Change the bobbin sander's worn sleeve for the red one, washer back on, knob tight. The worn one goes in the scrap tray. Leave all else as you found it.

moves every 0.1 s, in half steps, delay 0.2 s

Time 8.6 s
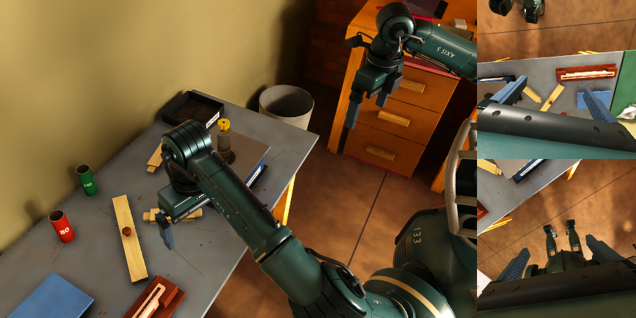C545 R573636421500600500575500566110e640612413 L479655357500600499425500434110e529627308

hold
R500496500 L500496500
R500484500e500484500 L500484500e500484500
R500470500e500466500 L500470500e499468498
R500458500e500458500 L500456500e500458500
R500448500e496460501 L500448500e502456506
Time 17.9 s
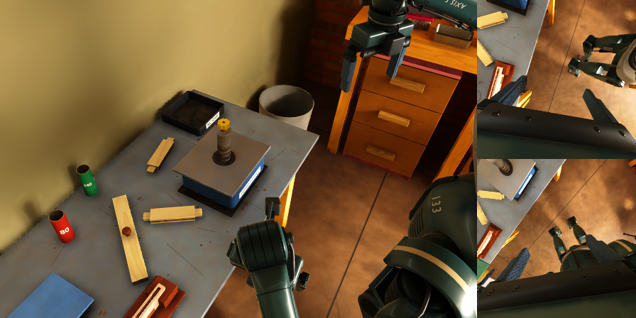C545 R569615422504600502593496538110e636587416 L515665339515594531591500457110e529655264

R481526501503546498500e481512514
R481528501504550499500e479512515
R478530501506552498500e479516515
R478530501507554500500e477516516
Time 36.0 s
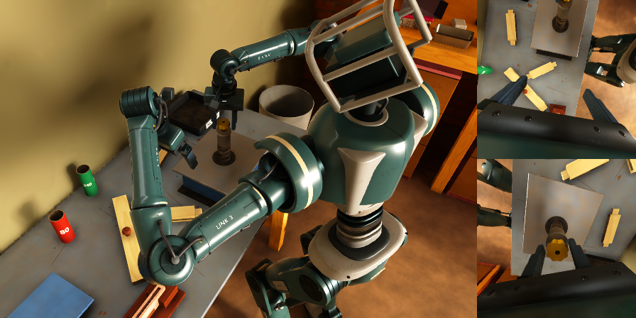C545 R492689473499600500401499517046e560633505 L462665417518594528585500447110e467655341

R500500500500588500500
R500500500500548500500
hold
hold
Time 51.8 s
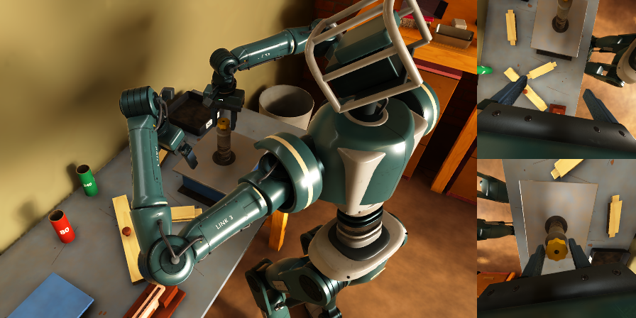C545 R492689473500600500407500536047e560631504 L462665417518594528585500447110e467655341

R500500500498528501500
hold
hold
R500500500500498500460
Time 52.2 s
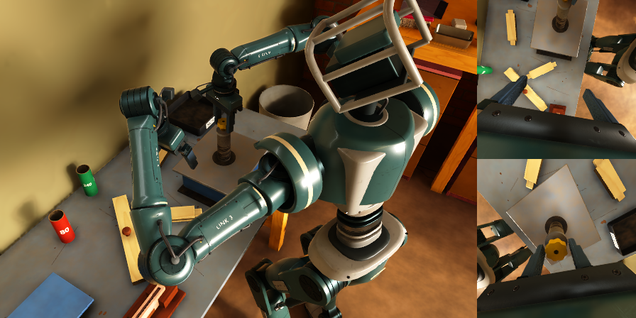C545 R492689473499600500436500577047e561629503 L462665417518594528585500447110e467655341

R500500500500498500460
R500500500500500500460
hold
R500500500500496500500
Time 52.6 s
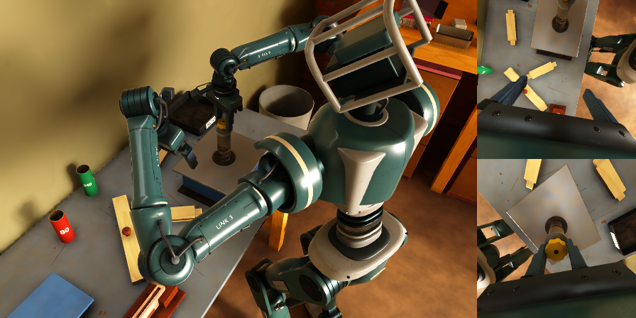C545 R492689473499600500436500577037e561629503 L462665417518594528585500447110e467655341

R500500500502464499500
R500500500502422499500
R500500500502400499500
R500500500502396499500
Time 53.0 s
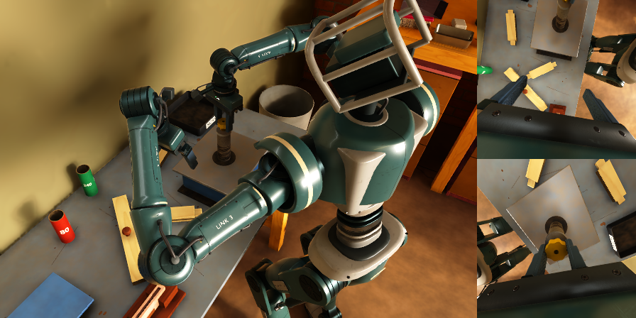C545 R492689473499600500432500574037e560629503 L462665417518594528585500447110e467655341

R500500500502396499500
R500498500502396499500
R500498500503394501500
R500498500503394501500
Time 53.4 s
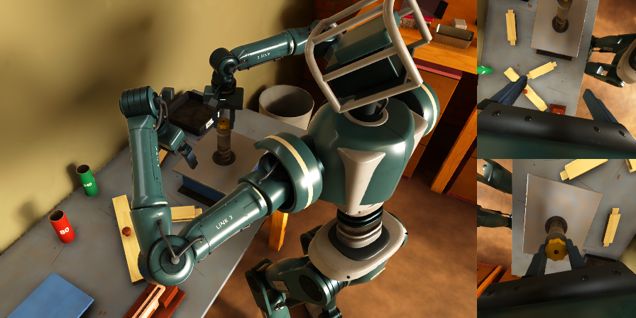C545 R491689473500600499400500498037e560633505 L462665417518594528585500447110e467655341

R500498500503396501500
R500498500503396501500
R501498502503394501500
R503498501504394503500
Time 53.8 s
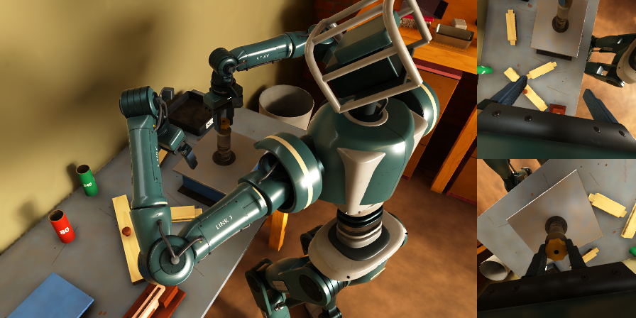C545 R491689473500600499432499427037e559637506 L462665417518594528585500447110e467655341

R503496501502396504500
R503496501503396501500
R501496502503396501500
R501496502501394502500
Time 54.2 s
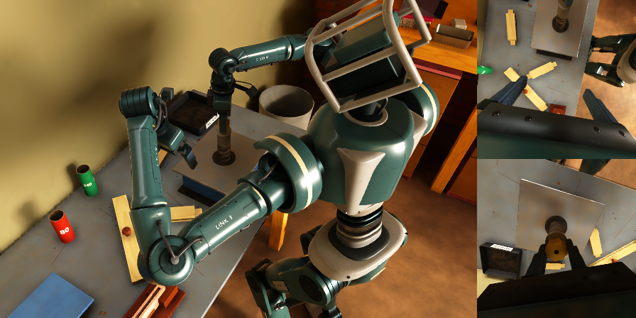C545 R491689473500600499505499400037e559639506 L462665417518594528585500447110e467655341

R501496502501394502500
R501496502502396504500
R501494502502396504500
R501494502501396502500
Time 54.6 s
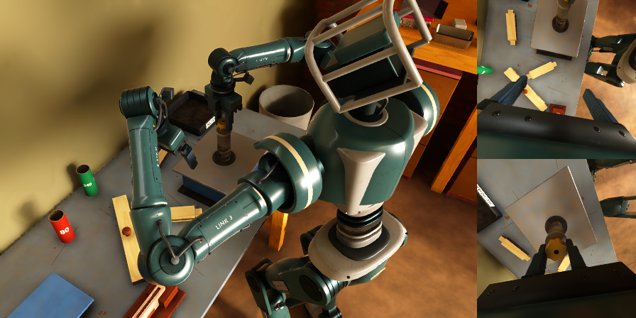C545 R491689473501600499575499434037e558642506 L462665417518594528585500447110e467655341

R501494502501396502500
R501494502499396503500
R501494502499394503500
R501494502499394503500
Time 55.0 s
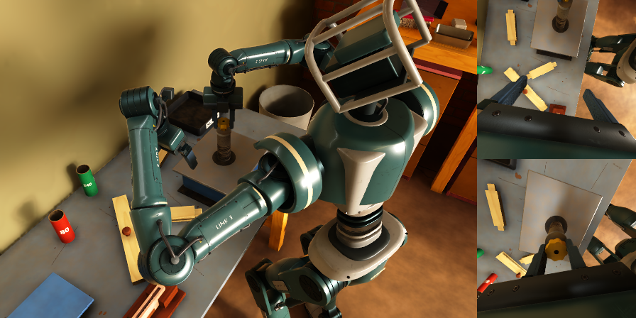C545 R491689473501600500600499508037e558643506 L462665417518594528585500447110e467655341

R499494503499396503500
R499492503499396503500
R500498500500396500500
R500502500502396499500
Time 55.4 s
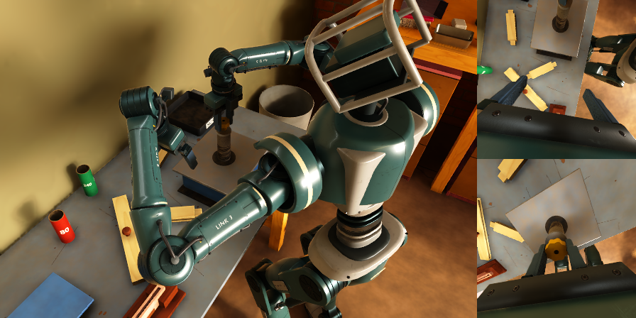C545 R492688473500600500563500577037e558644507 L462665417518594528585500447110e467655341

R500500500502396499500
R501500502500400500500
R502500504500432500500
hold
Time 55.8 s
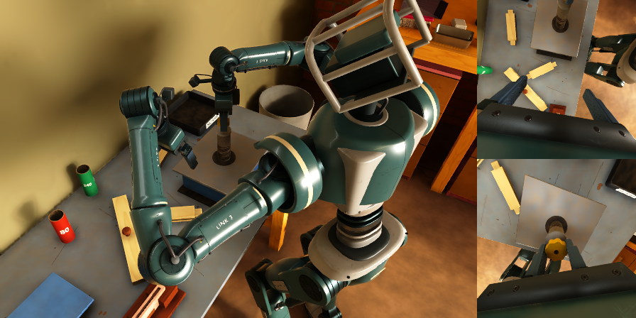C545 R492688473500600500489500599036e557645507 L462665417518594528585500447110e467655341

R501500502
hold
L501500502500500500460
R500486500500504500500 L509504518500500500460
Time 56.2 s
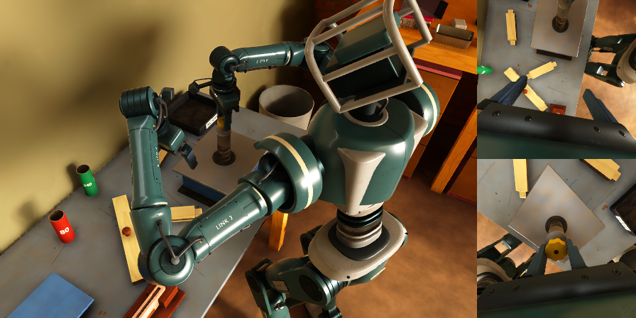C545 R492688473500600500460500592037e558646507 L462665417518594528585500447110e467655341

R500466500500510500500 L521510539500500500460
R505456502500510500500e505466496 L534516561
R512454506e514458502 L544520581500498500500
R534466519500502500500e532466525 L548522590
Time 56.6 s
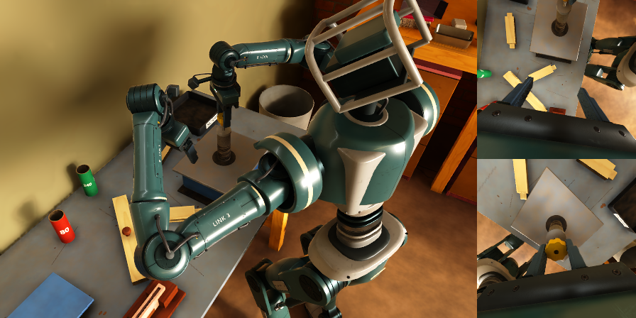C545 R492684473499600500463500593037e557644507 L464666421518594528585500447088e465655343

R559482534 L550522594502498499500
R577492545 L550522594
R588498549 L550522594500498500500
R590500550 L549522592
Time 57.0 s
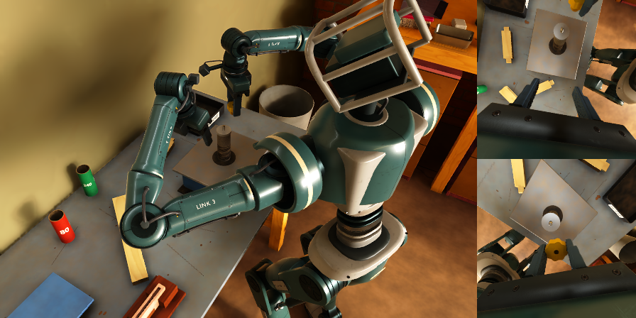C545 R499677477499600500465500594037e564637512 L474671440518594529585500448066e454655359

R590500552 L549522592502498499500
R590500552 L547522588e488502604
R588500549 L544526581e495502596
R574500542 L530532559501498502500e498506561
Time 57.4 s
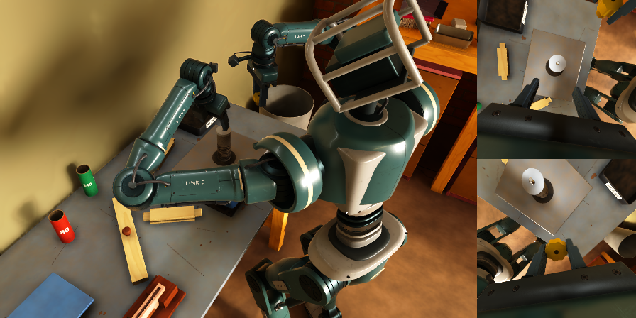C545 R521676490499600500465500594037e582639526 L487677463518594529586499449066e446657384

R555502531 L514540529e499512525
R530500517 L502528508
R509498505 L501510502502500499500
hold
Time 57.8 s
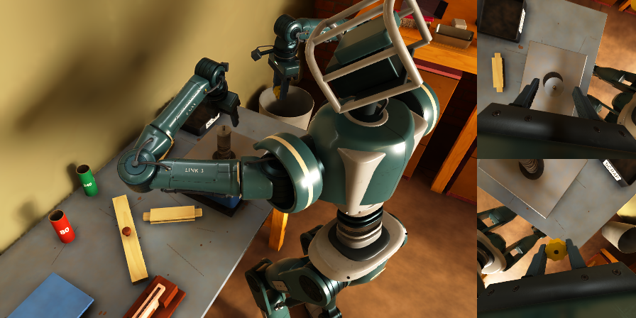C545 R535677498499600500465500594037e598642533 L492684474517594529586500450066e445658399

hold
R500500500
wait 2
L497514499500500500494
L496530497
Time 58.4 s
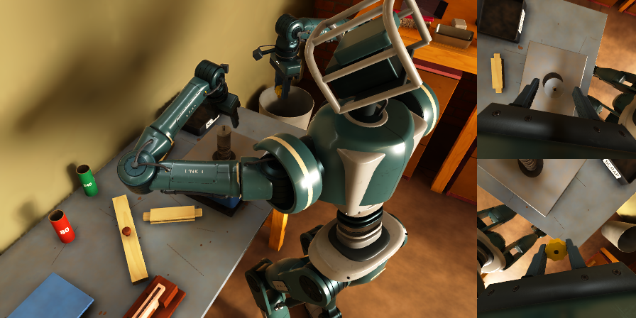C545 R536677498500600500465500594037e600642533 L493685474517594530586500450066e445659398

L496536497
L496532497
L499520498
hold
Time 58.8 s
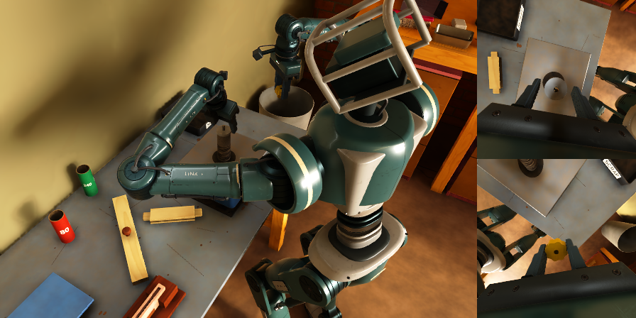C545 R536677498500600500465500594037e600642533 L492691474517594530586500450060e445661396

hold
L500500500500500500460
L500500500500500500460
L500500500500500500460
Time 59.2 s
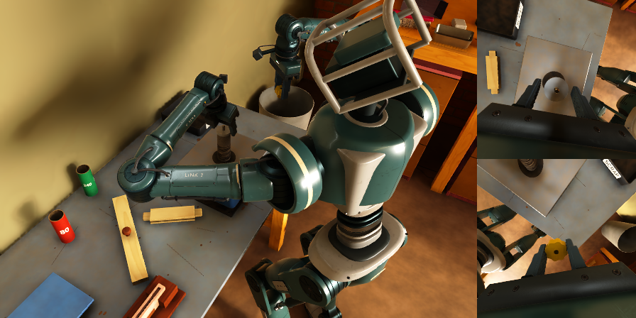C545 R536677498500600500465500594037e600642533 L492693474517594530586500450055e445662396

L500500500500500500490
L500500500500500500490
L500500500500500500490
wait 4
L500478500
L499458498
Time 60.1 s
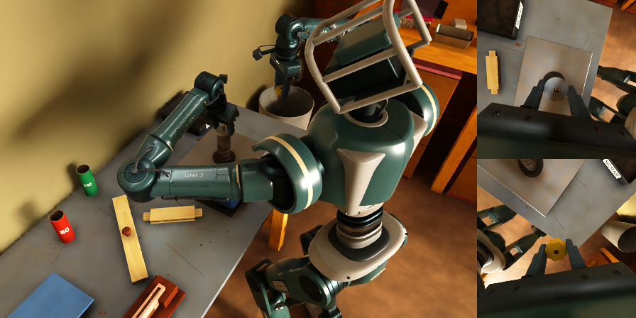C545 R536677498500600500465500594036e600642533 L492693474517594530586500450045e445662395

L497450493
L490452483
L473472453
L458502427
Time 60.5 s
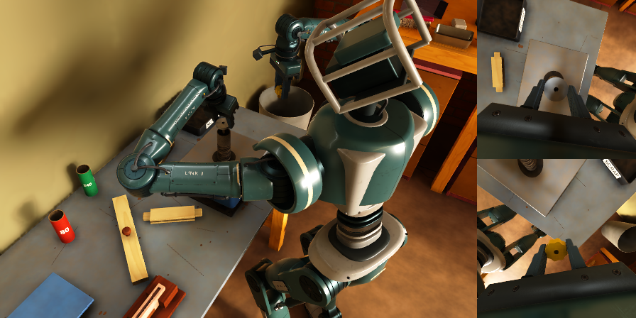C545 R536677498500600500465500594036e600642533 L491684473517594530586500450045e445660396

L456538423
L463566438
L478590464
L491602486
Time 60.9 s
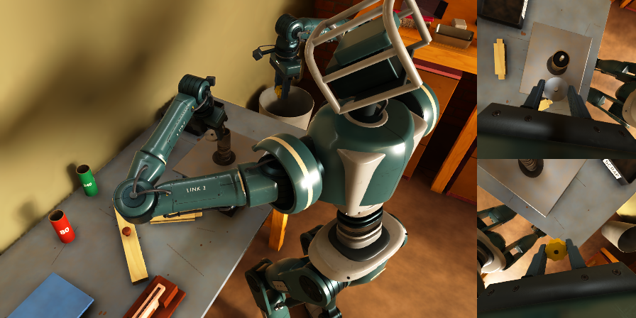C545 R536676498500600500465500594036e600642533 L483688458517594530586500450045e447660378

L497604499e508510480
L498598501
L500574500
L500550500
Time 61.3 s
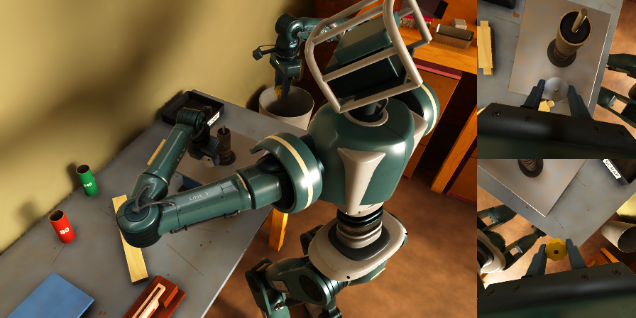C545 R536676498500600500465500594036e600642533 L481710455518594529586500449045e450662367

L500530500
L500520500
L500510500
hold
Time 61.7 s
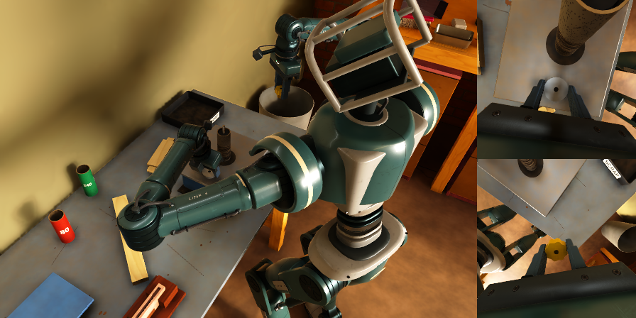C545 R536677498500600500465500594036e600642533 L481720455518594530586500449045e451665366

hold
L500504500500500500517
hold
hold
hold
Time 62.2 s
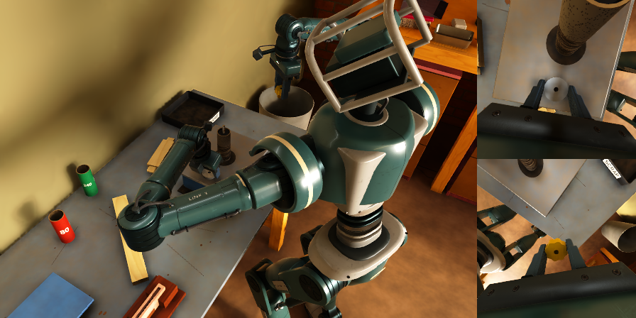C545 R536677498500600500465500594036e600642533 L481721455517594530586500450049e451665366

L508492498499500498500
L508474498503500496500
L506448508511500495500
L511426519515500490500
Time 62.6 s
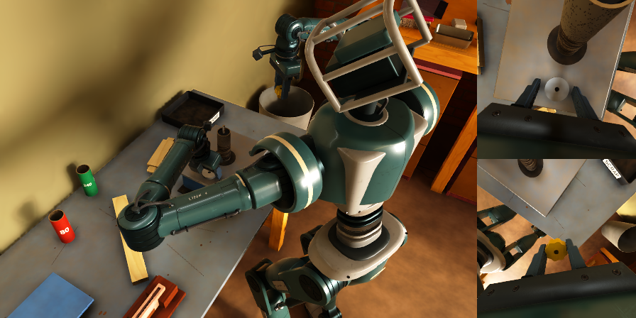C545 R536677498500600500465500594036e600642533 L481720455518594530586500450062e451665366

L523430538517500490500
L535456563517500490500
L541480571517500490500
L537494562514500491500e486514553
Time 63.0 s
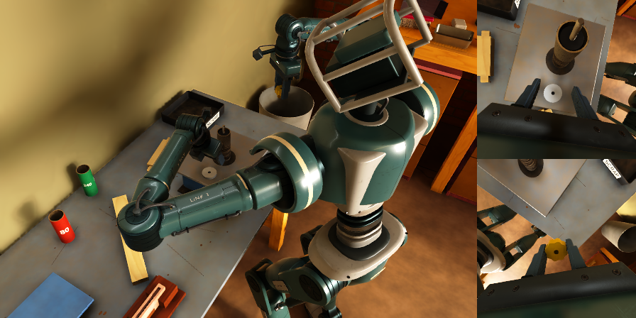C545 R536676498500600500465500594036e600642533 L484707459523589539587500450062e451663366

L527498547509500496500
L518500533507500497500
L512500521
L505500511502500499500
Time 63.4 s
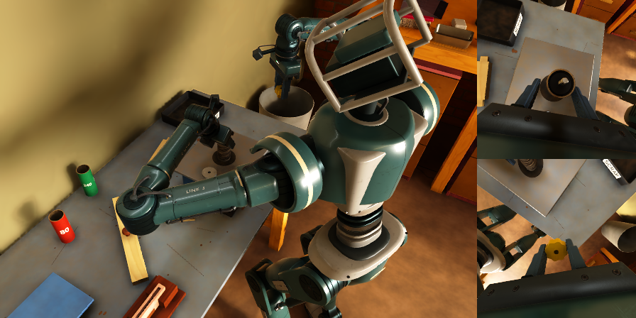C545 R536676498500600500465500594036e600642533 L491704473528583548586500450062e447666378

L503500505
hold
hold
hold
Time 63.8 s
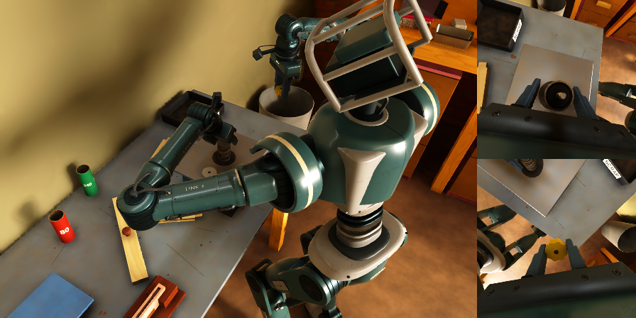C545 R536677498500600500465500594036e600642533 L493704476529582549586500450062e447668381

L500500500500500500475
hold
hold
hold
hold
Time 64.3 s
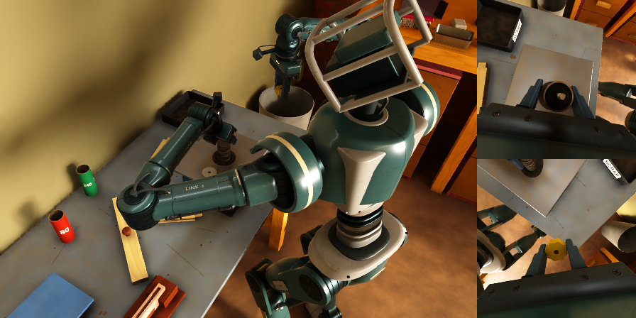C545 R536677498500600500465500594036e600642533 L493704476529582549586500450048e447668381

hold
L498492501
L500480500
L500460500
L502438499
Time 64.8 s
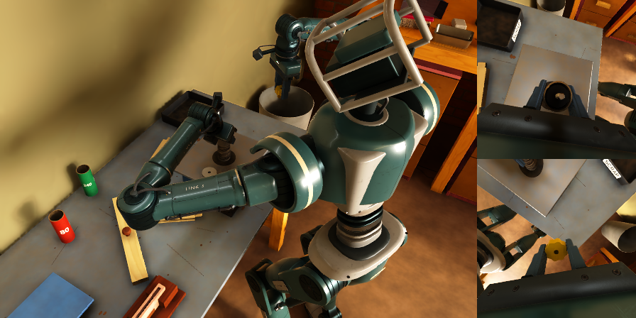C545 R536677498500600500465500594036e600642533 L494704476529582549586500450039e447668381

L501428497
L498416496
L498414496502500499505
L500420496
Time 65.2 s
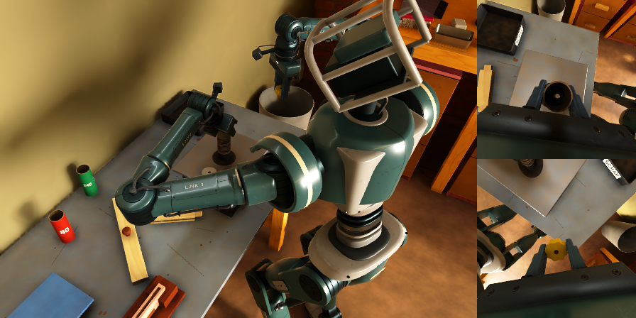C545 R536677498500600500465500594036e600642533 L494696476529582549587500450040e446665383

L500428496
L500438496
L500456496
L501486497
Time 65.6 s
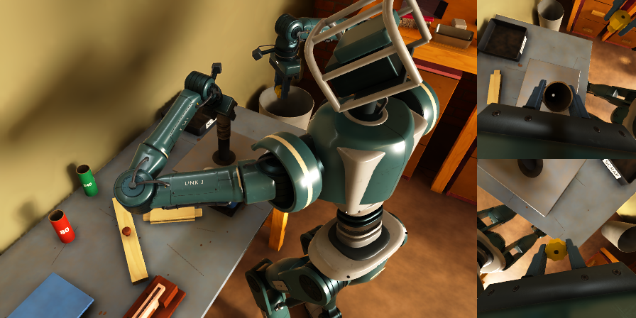C545 R536677498500600500465500594036e600642533 L493679476529582550587500450040e446661386

hold
hold
hold
L496482506500496500500
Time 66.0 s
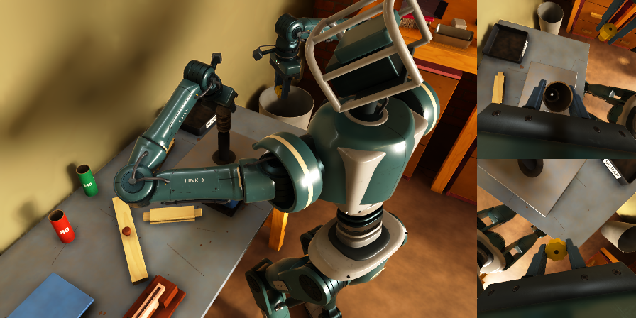C545 R536677498500600500465500594036e600642533 L493673476529582550587500450041e445659388

L491462518500492500500
L481466549500488500500e498484547
L471480578500484500500e501484566
L464504591500484500500e503496567
